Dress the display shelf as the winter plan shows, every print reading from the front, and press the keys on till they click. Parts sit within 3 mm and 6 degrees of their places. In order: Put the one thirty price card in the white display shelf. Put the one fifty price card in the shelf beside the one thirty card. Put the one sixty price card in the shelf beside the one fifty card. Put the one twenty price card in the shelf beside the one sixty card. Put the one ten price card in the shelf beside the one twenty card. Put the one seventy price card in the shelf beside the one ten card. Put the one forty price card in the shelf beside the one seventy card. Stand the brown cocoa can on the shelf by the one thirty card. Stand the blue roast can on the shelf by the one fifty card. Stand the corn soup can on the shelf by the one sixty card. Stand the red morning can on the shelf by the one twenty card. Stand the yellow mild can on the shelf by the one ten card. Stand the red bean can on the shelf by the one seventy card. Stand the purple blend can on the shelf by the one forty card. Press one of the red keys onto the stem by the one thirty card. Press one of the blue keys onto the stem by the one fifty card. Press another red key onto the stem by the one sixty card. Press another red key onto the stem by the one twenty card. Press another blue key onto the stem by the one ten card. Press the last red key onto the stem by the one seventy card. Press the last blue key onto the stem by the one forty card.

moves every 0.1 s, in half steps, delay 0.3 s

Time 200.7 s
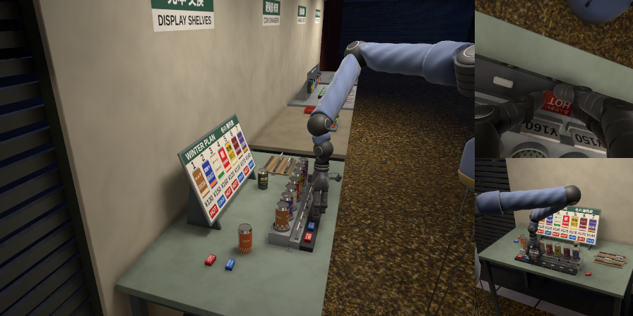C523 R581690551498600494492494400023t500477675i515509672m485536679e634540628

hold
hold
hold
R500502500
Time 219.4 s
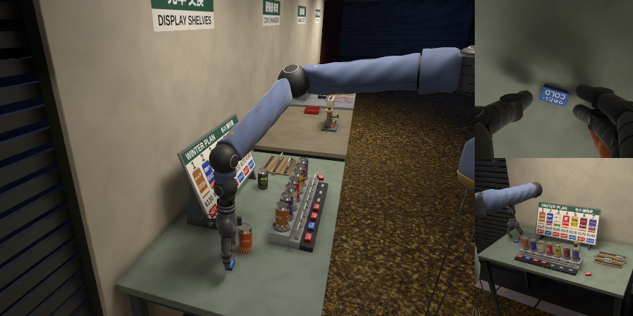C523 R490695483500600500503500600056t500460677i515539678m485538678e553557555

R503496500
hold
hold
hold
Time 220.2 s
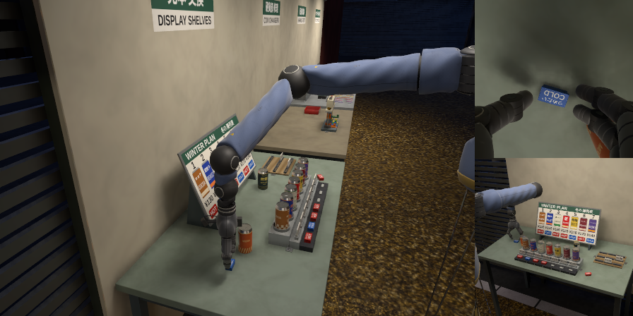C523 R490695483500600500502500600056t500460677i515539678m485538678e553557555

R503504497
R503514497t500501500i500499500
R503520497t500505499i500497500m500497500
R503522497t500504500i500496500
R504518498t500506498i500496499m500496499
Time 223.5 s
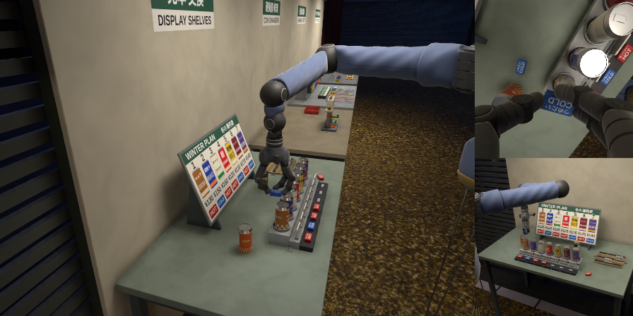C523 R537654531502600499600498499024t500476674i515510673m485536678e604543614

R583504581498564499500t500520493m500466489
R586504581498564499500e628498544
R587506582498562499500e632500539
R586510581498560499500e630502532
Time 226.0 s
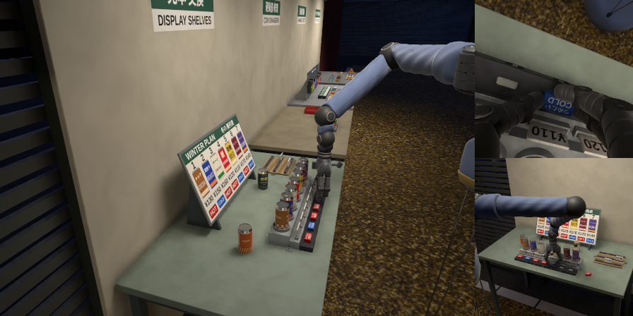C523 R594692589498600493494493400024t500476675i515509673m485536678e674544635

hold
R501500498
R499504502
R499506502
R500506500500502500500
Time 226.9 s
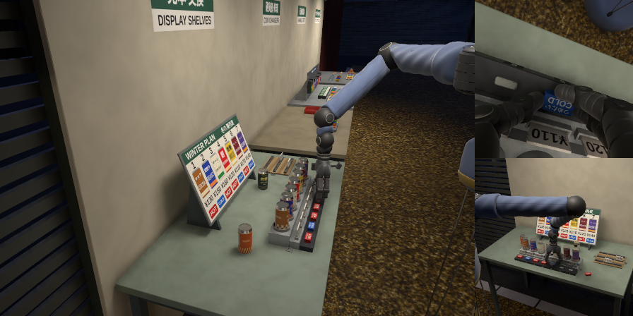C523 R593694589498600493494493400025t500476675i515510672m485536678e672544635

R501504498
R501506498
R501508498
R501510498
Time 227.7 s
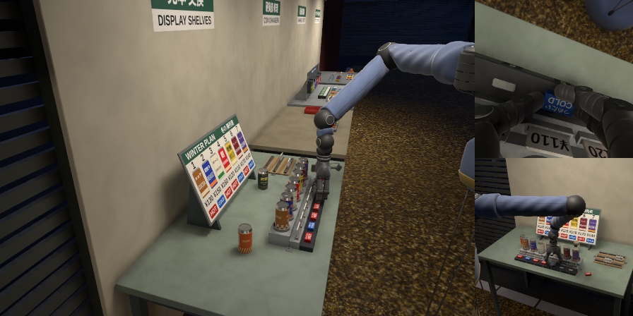C523 R593695589498600494494494400025t500476675i515510672m485536678e671544635

hold
hold
R500496497t500514495i500499500m500480496
Rt500503499m500495499
R500496497t500499500i500501500m500501500
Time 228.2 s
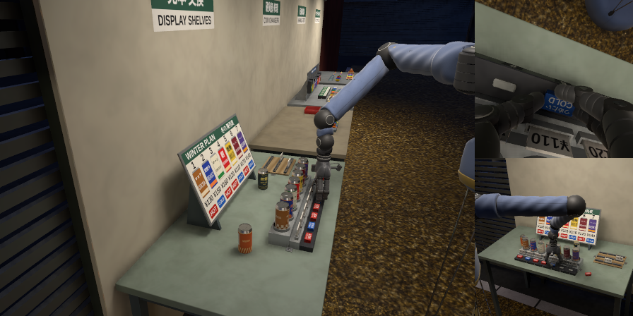C523 R593695589498600494494494400026t500476675i515510673m485538679e671543635

Rt500498500i500503500m500502500
Rt500497500i500504500m500503500
Rt500494500i500509501m500505499
Rt500489501i500522504m500506499
Ri500524505m500502499
Rt500493501i500516504m500497500
R501496498t500495501m500494500
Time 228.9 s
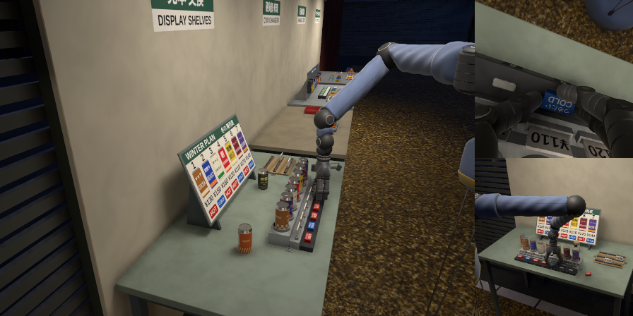C523 R593695589498600494494494400036t500471675i515516673m485542679e671543635

R503484500t500496501m500493500
R508470506500498500500t500496501i500503501m500498500
R524466536500494500500t500498500i500503500
R542468568501490498500e570488502
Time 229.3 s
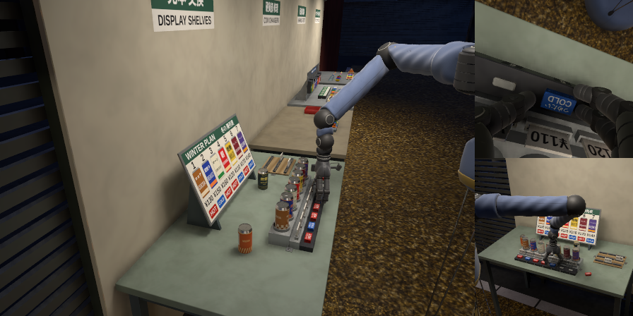C523 R593695589498600494494494400053t500462676i515536678m485540678e672543635

R559476597503484500500i500501500e581482498
R564484613503478500500e578476495
R565490621503476500500e566474493
R558494623506474500500e548474493
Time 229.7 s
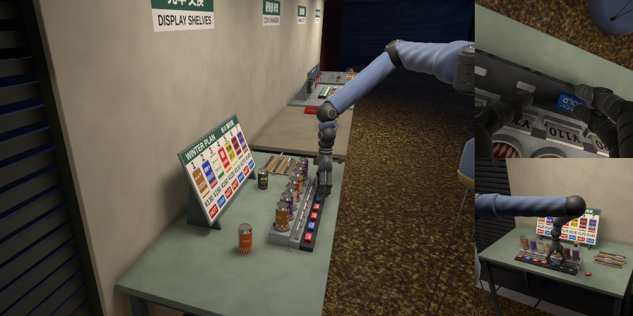C523 R599688600499600494500494400056t500460677i515538678m485538678e687539635

R548498622506474500500e525476495
R538502625506476500500e513484498
R515508621504480501500e483494501
R494516608504482501500e461506506
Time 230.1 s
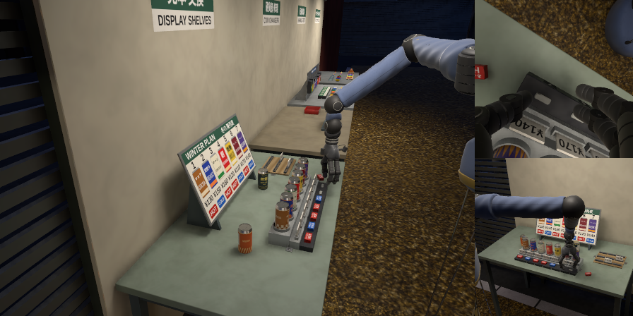C523 R613686628500600497519497402057t500460677i515539678m485538678e700533634

R479520574503488500500e451516508
R475522539503494500500e447516507
R481522513e459518505
R492512501503498500500e479516503
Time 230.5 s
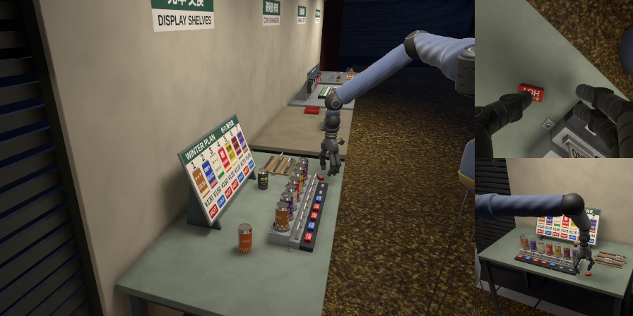C523 R615689654500600498534498406057t500460677i515539678m485538678e696532634

R501504496e483512501
Re483506501
R500498497
hold
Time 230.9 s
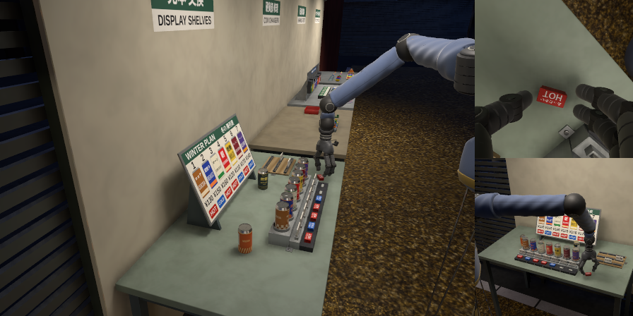C523 R612693657500600499536499407057t500460677i515539678m485538678e692534635

hold
hold
hold
R500496494
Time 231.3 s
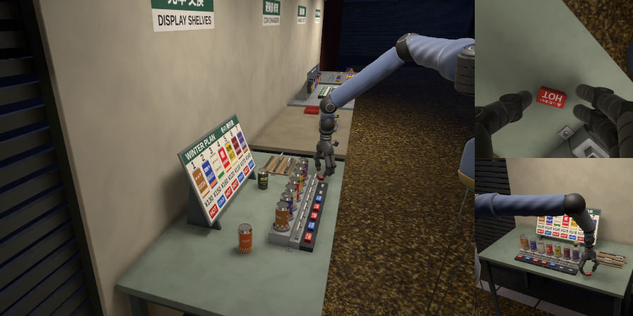C523 R612694657500600499536499407057t500460677i515539678m485538678e691534635

hold
hold
hold
R499500502
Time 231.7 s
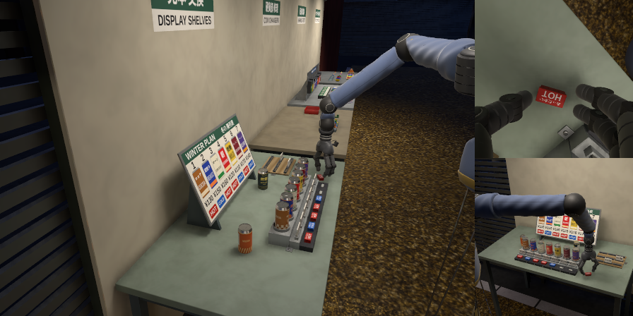C523 R612694657500600499536499407057t500460677i515539678m485538678e691534635

R500502503503500500500
R500506503
R499510502
R498514499t500504499i500497499m500497499
R498518499t500503500i500497500m500497500
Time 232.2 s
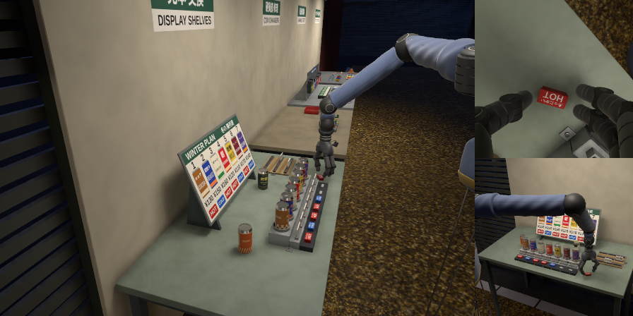C523 R612695658500600500536500407057t500460677i515539678m485538678e690534635

R501514498t500505499i500496499m500496499
R501508498t500512497i500490498m500490498
R501504498t500506500i500494500m500494500
Rt500509501i500490501m500490501
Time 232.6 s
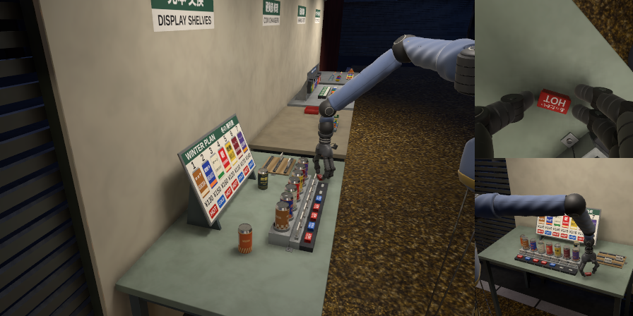C523 R612699658500600500536500407051t500463676i515536678m485536678e688536635

R500498497t500501501i500500501m500498501
Rt500512496i500493498m500490497
Rt500522492i500487495m500482494
Rt500523491i500486495m500481494
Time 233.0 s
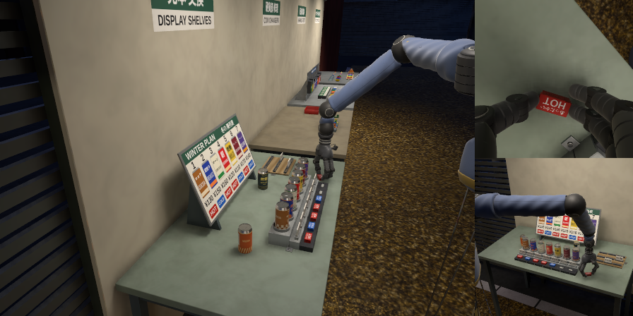C523 R612699658500600500536500407038t500469677i515527678m485531679e688536635

R501496496t500524492i500487496m500475493
R502484494i500492498m500473492e500506500
R502468486500502500500m500471491
R505456454499510502500i500496500m500468490
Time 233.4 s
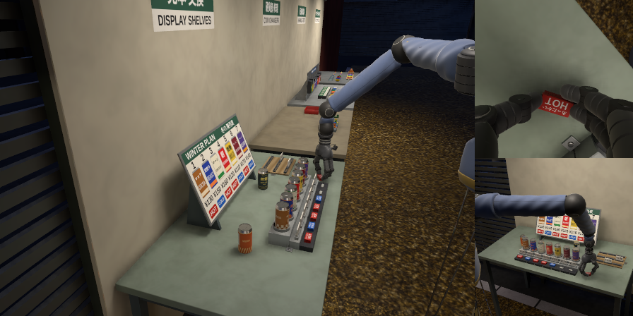C523 R612699658500600500536500407027t500474675i515514673m485534678e688536635

R509452416497518500500t500521492m500467490e532496496
R508460386496524499500e529504496
R504472369494530500500e521514497
R495482361494534500500t500521492i500499499m500465489e510518501
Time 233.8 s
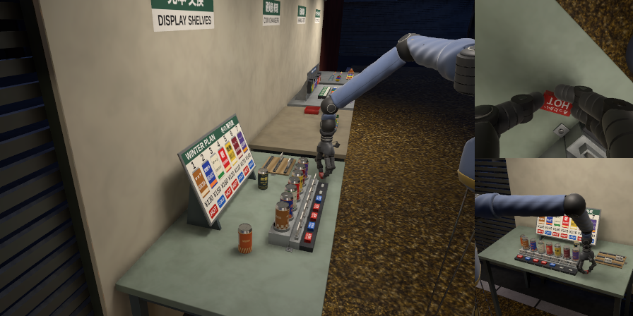C523 R613691648500600500529500404023t500476675i515508672m485535679e696534634

R485488364493532499500e490526502
R461496385494528500500e461528506
R445504411494522500500e444532507
R445506448494514500500e441520508
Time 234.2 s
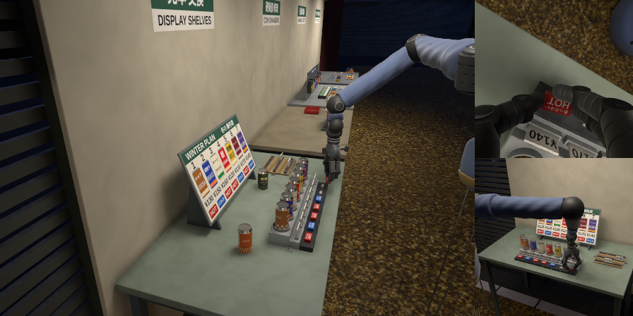C523 R612687619499600497505497400022t500476675i515507671m485535679e700536634

R460514479497508500500e452516504
R478512495e467510501
R494508498e486508501
R501502498
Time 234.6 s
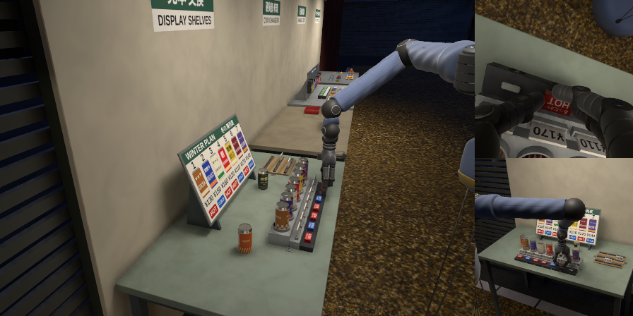C523 R601689607498600494493494400022t500476675i515507671m485535679e689541635

hold
R501498498
hold
hold
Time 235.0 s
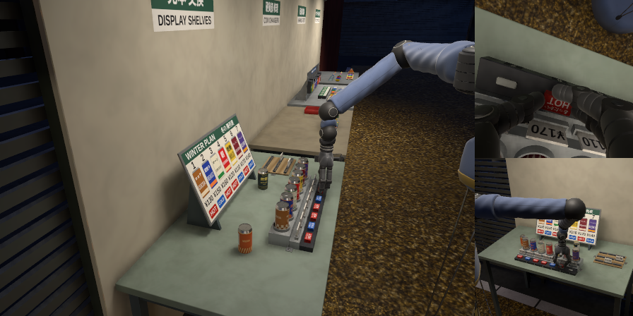C523 R600691607498600494493494400022t500476675i515507671m485535679e688542635

hold
R501500498
R500502500
R500506500
R500508500
R500508500
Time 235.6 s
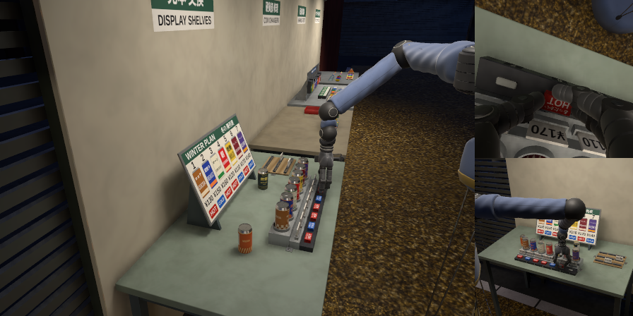C523 R600691607498600494493494400022t500476675i515507671m485535679e687542635

R501508498
R501508498
R500504497
R500506497t500520493m500464488
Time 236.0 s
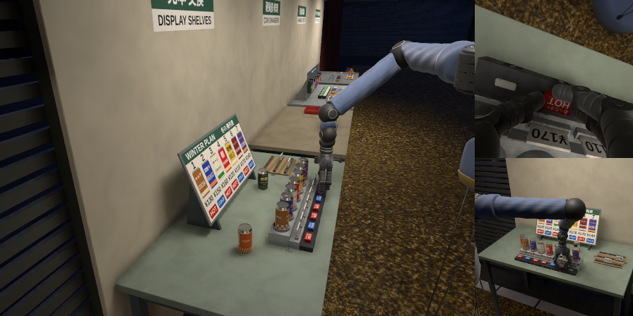C523 R600693607498600494493494400022t500476675i515507671m485535679e686542635

R498508499
R498508499
R498498499
hold
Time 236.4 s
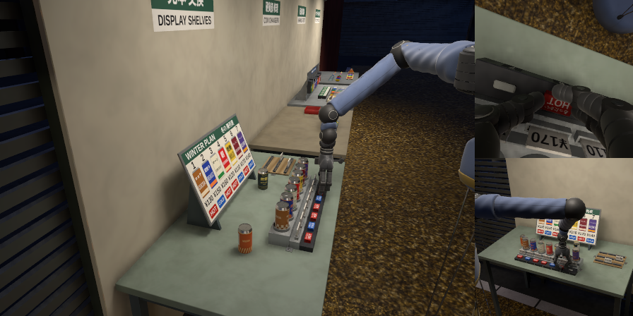C523 R600694607497600494493494400022t500476675i515507671m485536679e686542635

hold
hold
hold
hold
